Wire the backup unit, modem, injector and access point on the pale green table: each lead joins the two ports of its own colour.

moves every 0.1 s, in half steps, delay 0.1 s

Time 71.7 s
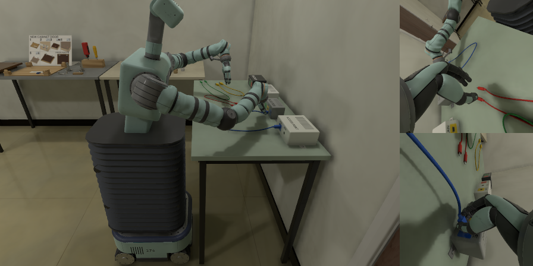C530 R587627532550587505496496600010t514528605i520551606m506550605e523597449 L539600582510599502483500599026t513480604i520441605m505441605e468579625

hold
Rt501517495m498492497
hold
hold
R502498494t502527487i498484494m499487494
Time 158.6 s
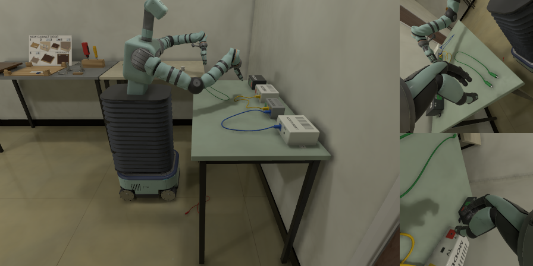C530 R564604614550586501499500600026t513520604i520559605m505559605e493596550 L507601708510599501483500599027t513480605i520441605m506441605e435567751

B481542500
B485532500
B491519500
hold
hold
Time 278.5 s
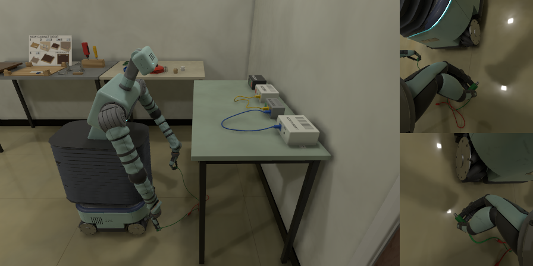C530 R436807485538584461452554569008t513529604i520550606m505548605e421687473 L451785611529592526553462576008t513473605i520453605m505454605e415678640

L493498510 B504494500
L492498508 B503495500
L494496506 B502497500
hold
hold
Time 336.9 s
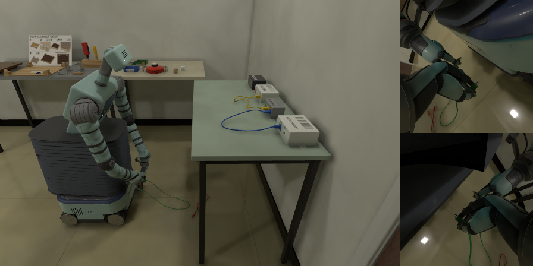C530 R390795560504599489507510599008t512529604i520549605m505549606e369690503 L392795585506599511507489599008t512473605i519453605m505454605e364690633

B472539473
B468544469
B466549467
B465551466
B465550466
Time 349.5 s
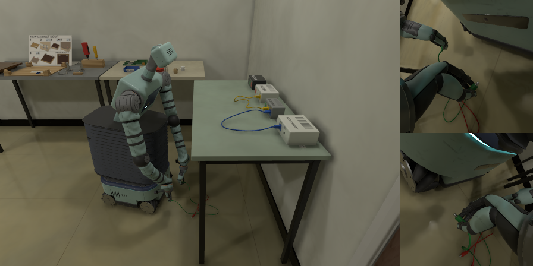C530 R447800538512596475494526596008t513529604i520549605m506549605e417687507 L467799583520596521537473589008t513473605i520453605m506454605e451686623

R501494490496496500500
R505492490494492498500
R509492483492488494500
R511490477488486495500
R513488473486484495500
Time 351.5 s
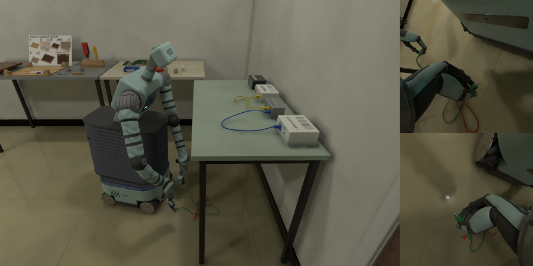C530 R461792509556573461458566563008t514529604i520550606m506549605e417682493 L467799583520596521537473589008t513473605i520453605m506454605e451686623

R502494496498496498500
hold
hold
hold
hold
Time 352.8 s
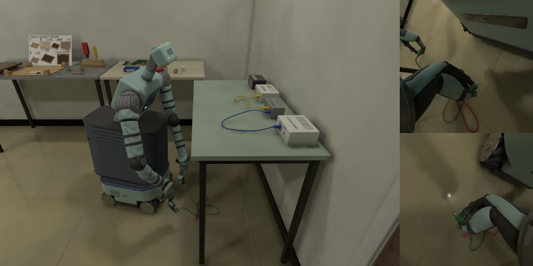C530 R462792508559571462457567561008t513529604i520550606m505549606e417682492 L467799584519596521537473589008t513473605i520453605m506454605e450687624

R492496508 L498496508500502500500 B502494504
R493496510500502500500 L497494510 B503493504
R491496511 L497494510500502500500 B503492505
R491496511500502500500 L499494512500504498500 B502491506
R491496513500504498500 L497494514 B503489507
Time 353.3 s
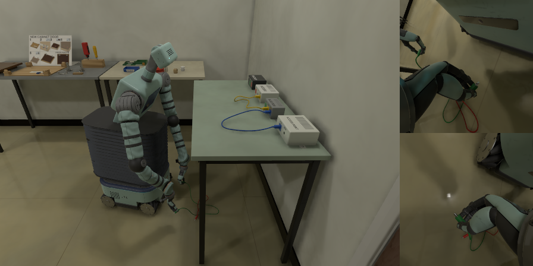C530 R462792508558572462457567561008t513529604i520550606m505549606e417682489 L468799583519596521537473589008t513473605i520453605m506454605e449688625

R489496517500504498500 L495496516500502500500 B503488507
R487498517500504500500 L497496516500504500500 B504488508
R489496517 L497494516500504500500 B504488508
R487496519500504500500 L495496518500504500500 B504487509
R485498519500504500500 L495496518500504500500 B504486509
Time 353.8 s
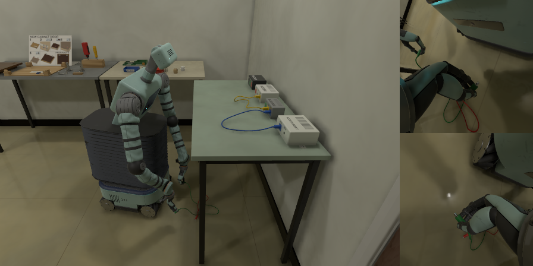C530 R462792508558572461458567561008t513529604i520550606m505549606e417684486 L467799583520596521537473589008t513473605i520453605m506454605e447689627

R487496519500504500500 L497496518500504500500 B504485509
R487496521500504500500 L497496520500504500500 B504485510
R485498521500504500500t501511496m499493496 L495496518500504500500 B505485510
R485496521500504500500 L495496520500504500500 B505484510
R485496521500504500500 L497496520498504500500 B505484510
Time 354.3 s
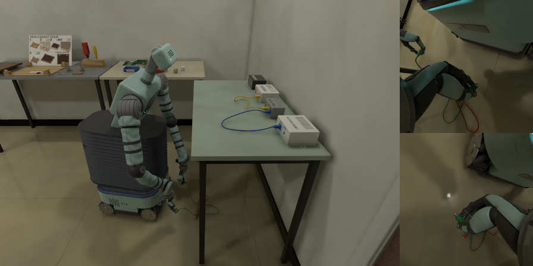C530 R461792508558572461458567561008t513529604i520550606m505549606e417685482 L467799583520596521537473589008t513473605i520453605m506454605e445690626

R483498523500504498500 L497496520500504500500 B505484510
R485498521500504498500 L495496520500504500500 B505484510
R485496521500504500500 L495496518500504500500 B505484510
R485496521500504500500 L497496520500504500500 B504485510
R487496519500504500500 L497496518500504500500 B504485510
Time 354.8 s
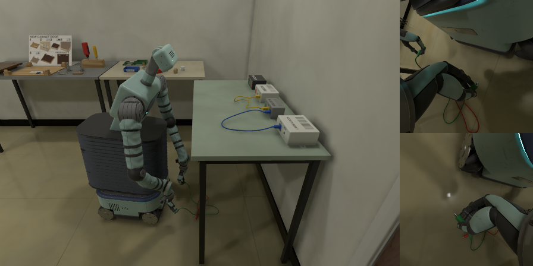C530 R461792508558572461458567561008t513529604i520550606m505549605e418687477 L467799583519596521537473589008t513473605i520453605m506454605e444690624

R487496519500504500500 L497496518500504498500 B505485510
R485498519500504500500 L497496518500504498500 B505486509
R487498519500504500500 L497496516500504500500 B504487509
R489496519500504500500 L497496516500504500500 B503487508
R489496517500504500500t500511496m500494497 L497496516500504500500 B503488508
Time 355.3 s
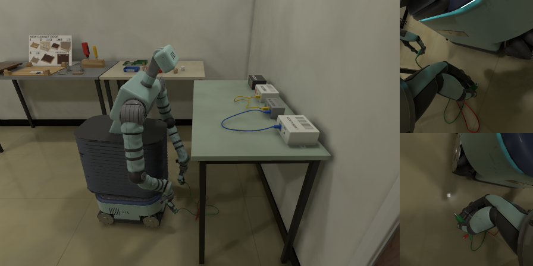C530 R461792507558572461458567561008t513529604i520550606m505549605e420688474 L467798583520596521538473589008t513473605i520453605m506454605e442690623

R489498515 L497496514 B504488508
R489498515500502500500 L497498512500502500500 B504489507
R491498513500504500500 L497498512500502500500 B503491506
R493496510 L497496510500502500500 B502492505
R492496508 L499496510500502500500 B502492505
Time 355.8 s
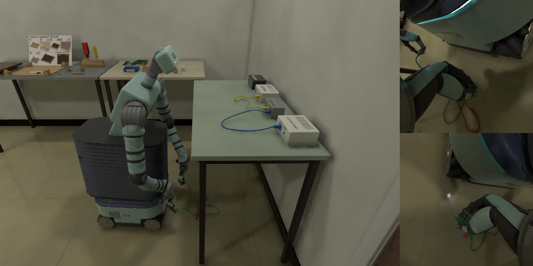C530 R461792507558572461458567562008t512529604i520550606m505549605e421689472 L467799583520596521537473589008t513473605i520453605m506454605e441689621

R492496508500502498500 L498496508500502500500 B502493504
R494498508 L498496506 B502495503
R496498506 L498496504 B501496503
L498498504500502500500
R498496500 B500499501
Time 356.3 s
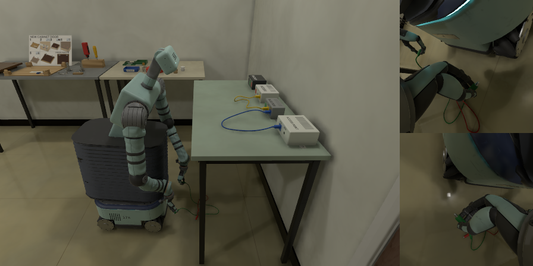C530 R461792507558571461459567561008t512529604i520550606m505549605e422690471 L467798582520596521537473589008t513473605i520453605m506454605e440689620

L500496500
hold
hold
R500496498502498502500
R502496496504496504500
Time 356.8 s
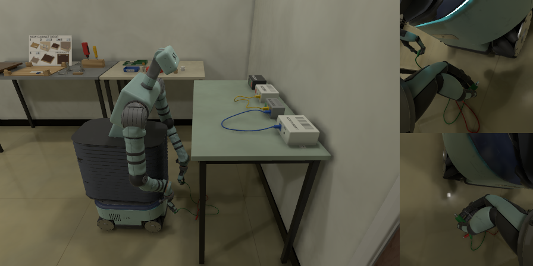C530 R461792507558572461458567561008t512529604i520550606m505549605e422690470 L467799583520596521538473588008t513473605i520453605m506454605e440689619

R504496492508494506500
R505494488512490507500
R509494483515488511500
R507494482515488513500
R509494481517488513500
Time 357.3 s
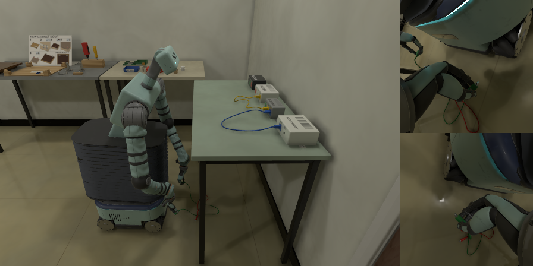C530 R462791504555579474448557564008t512529604i520550606m505549605e427687463 L467799583520596521538473588008t513473605i520453605m506454605e440689619

R509494481517488513500 Lt502487496i499505498m499506498
R509494481515488515500
R507494482515486515500
R507492484515486515500
R509492481513488515500
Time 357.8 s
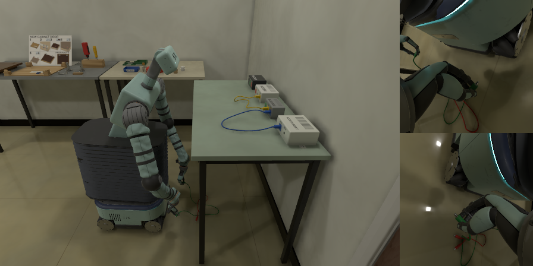C530 R464791500546588493434540564008t512529604i520550606m505549605e442682455 L467799583520596521538473588008t514473605i520453605m505454605e440689619

R511494479511488515500
R511494481511488515500
R509492485513488515500
R507492490513490513500
R504494492509492512500
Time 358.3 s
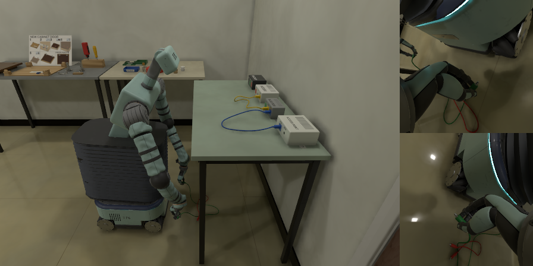C530 R466790495533594508423523559008t512529604i520550606m505549605e453678454 L467799583520596521538473588008t514473605i520453605m505454605e440689619

R502494496504494508500 Lt500487496m500506497
Ri499494498
R500496500
hold
hold
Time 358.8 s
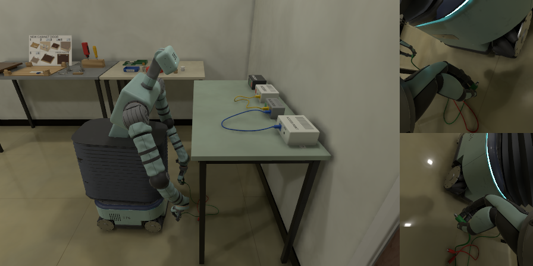C530 R467790495528595512420517557007t512529604i520550605m505549605e452678455 L467799583520596521538473588008t513473605i520453605m505454605e440689619

hold
hold
hold
L500498498
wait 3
R500496498
R502496494
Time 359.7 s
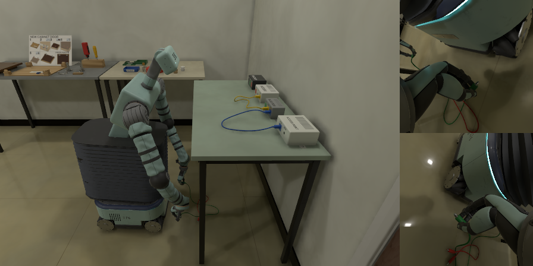C530 R467790495528595511420517557007t512529604i520549605m505549605e452678455 L467799582520596521538473588008t513473605i520453605m505454605e441689619

R503496490
R505498486500498498500 L498496502
R507498484
R509496483498498498500 Lt499487496m499507496
R509496481
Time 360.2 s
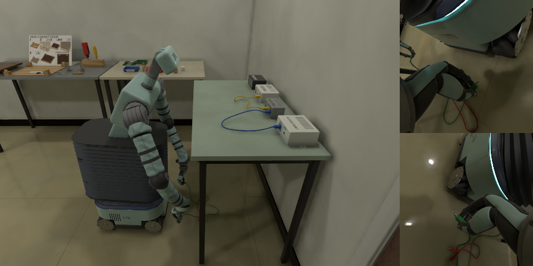C530 R468790491529595512419518556007t512529604i520549605m505549605e451678454 L467799583520596521538473588008t513473605i520453605m505454605e440689619

R509496481500498498500
R507496482500498498500
R507496480
R509496479498498498500
R509496481 L500494500
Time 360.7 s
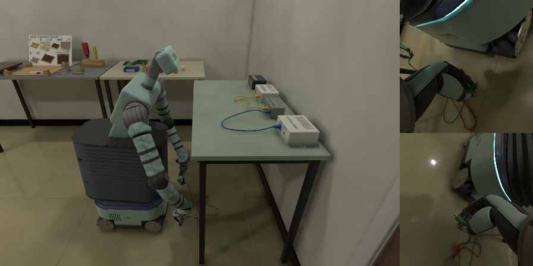C530 R471790486530595511419519555007t512529604i520549605m505549605e451678453 L467799583520596521538473588007t512473605i520453605m505454605e440689619

R509496481
R507496482500498500500
R507496484500498498500
R507496486498498498500
R505496490
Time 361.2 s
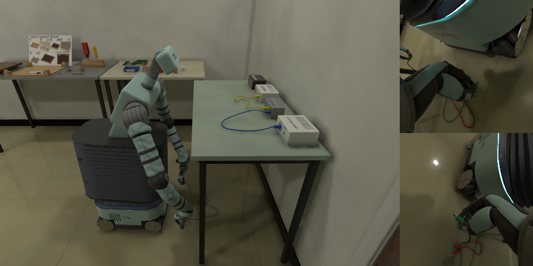C530 R473790481531594511418520553007t512529604i520549605m505549605e451678453 L467798583520596521538473588007t512473605i520453605m505454605e440689620

R502496494
R500496498
hold
hold
R500496498 L498496502
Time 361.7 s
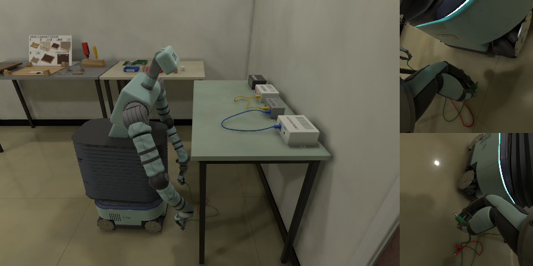C530 R474790479531595511418521553007t512529604i520549605m505549605e452678453 L467798583520596521538473588007t512473605i520453605m505454605e440689620

R500496494 L500496504498502500500
R497496488500500498500 L502496506498504500500
R495496482500502498500 L502496508498504500500
R497496480498502498500 L503498512498506500500
R499496478498502496500 L505498514498506500500
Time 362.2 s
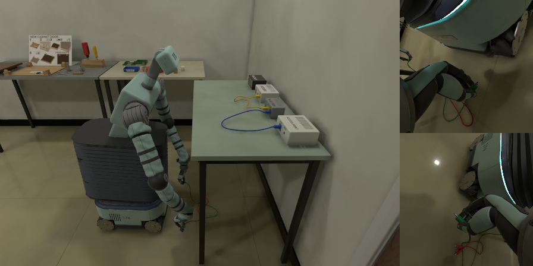C530 R474790476532594510418522553007t512529604i520549605m505549605e451677452 L468798584520596519541474588007t512473605i520453605m505454605e441689620

R497496478 L505496514496506502500
R495496478500504498500 L505496514496506502500
R497496478498504498500 L505496514496508500500
R499496478498502496500e502496494 L505496512496506500500
R497496478 L505496510498506502500
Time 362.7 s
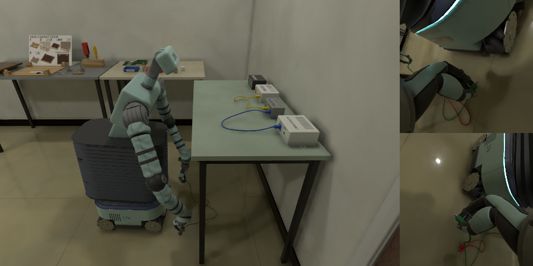C530 R473790470534594508420524555007t512529604i520549605m505549605e449677449 L469799588520597514547478586007t512473605i520453605m505454605e442688621

R497496480498502498500 L502496508
R497496486 L500496506498502500500
R498494492 L500498506498502500500
L500498502500502500500
hold
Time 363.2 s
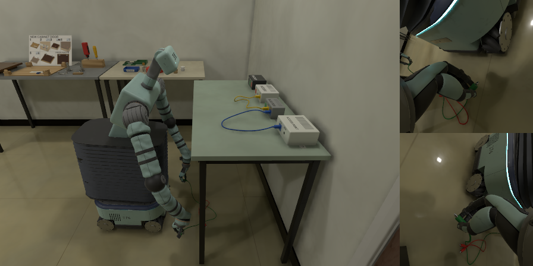C530 R473790466535593507421526556007t512529604i520549605m505549605e448676448 L470799590519597512549479584007t512473605i520453605m505454605e444688621

Rt502511497m500494498
hold
hold
hold
Le508498502
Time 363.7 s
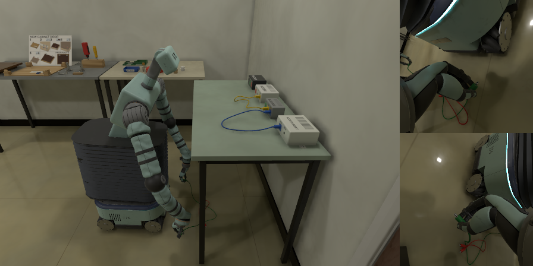C530 R473790466535593507421526556008t512529604i520549605m506549606e448676447 L470799589519597513550479584007t512473605i520453605m505454605e444688620

Le522494507
Le533490508
Le534488506
L498494500e534488502
Le532490500
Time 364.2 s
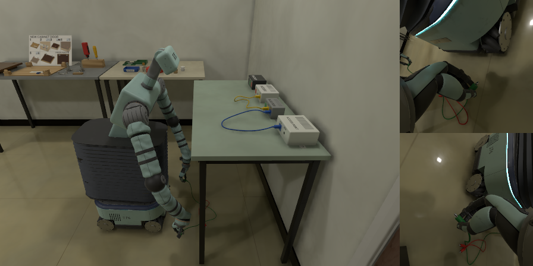C530 R473790466535593507421526556008t512529604i520549605m506549606e448676447 L470799589520597513550479584007t512473605i520453605m505454605e450686623

Le532490496
L498496500e530492492
Le528492490
Le523494489
Le517496489
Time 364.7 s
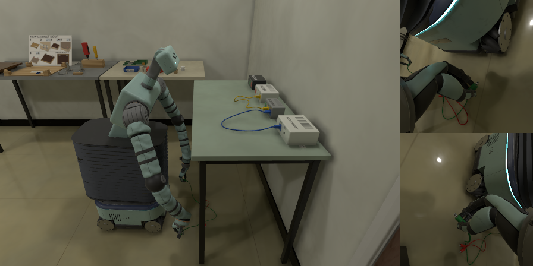C530 R473790466535593507421526556008t512529604i520549605m506549606e448676448 L470799590520597513549479584007t512473605i520453605m505454605e458683622

L498496496498496502500
L495496490500492502500
L493498484502488500500
L493498480500484500500
L493498476500482500500
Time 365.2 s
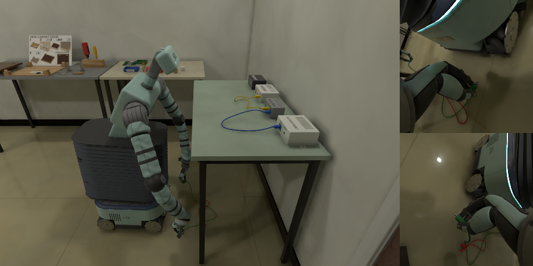C530 R473790466535593507421526556008t512529604i520549605m506549606e448676448 L469799587518597515543479588007t512473605i520453605m505454605e460682621

L492498472502480500500
L490498472502480500500
L491498474502480500500
L493498474500480500500
L493498474500480500500
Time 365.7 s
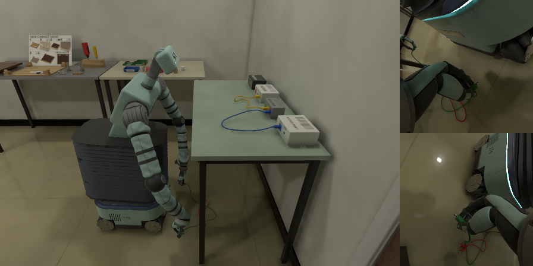C530 R473790466535593507421526556008t512529604i520549605m506549606e448676448 L467800580515597519526478594007t512473605i520453605m505454605e460683617

L493498474502478500500
L493498474502480500500
L491498474502480500500
L493498476502482500500
L495498482500486500500
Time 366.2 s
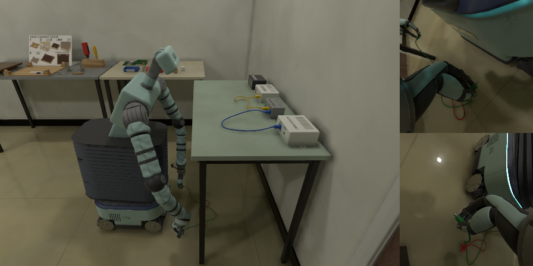C530 R473790466535593507421526556008t512529604i520549605m506549606e448676448 L465800573511597523507476597007t512473605i520453605m505454605e461684611

L495496486500490500500
Rm499493496 L498496492500494500500
L498496494500496500500
L497496490500492500500
L497496484498490500500
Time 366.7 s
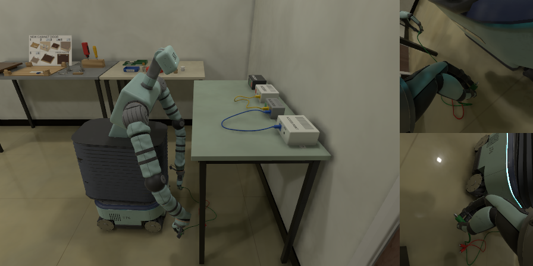C530 R473790466535593507421526556007t513529604i520549605m505548605e448676448 L464800570508597524499476597007t512473605i520453605m505454605e461684608

L499498478498486500500
L497498476500484498500
L495496474500484498500
L497496474498484500500
L499496474498484500500
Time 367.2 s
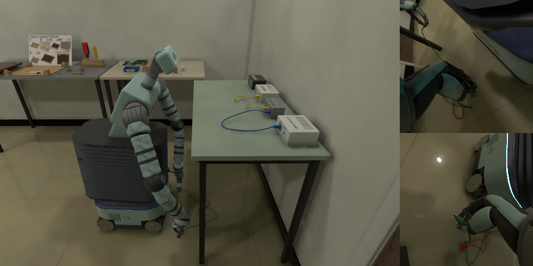C530 R473790466535593507421526556007t513529604i520549605m505548605e448676448 L463801564505597524486477596007t512473605i520453605m505454605e459684604

L497498474498484498500
L497498474498484498500
L497496474498484500500
Rm500494498 L496496472498484500500
L497498474500484498500
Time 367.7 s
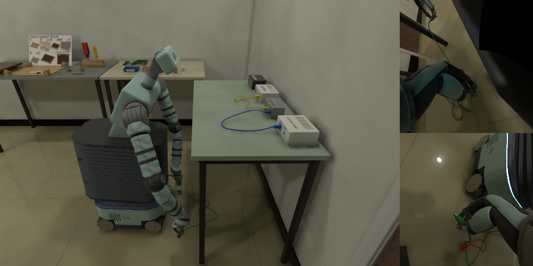C530 R473790466535593507421526556007t513529604i520549605m505548605e448676448 L462801556502597523471479593007t512473605i520453605m505454605e455686598

L497498478500484498500
L497496480498488500500
L497496486498492500500
L498496494500494498500
hold
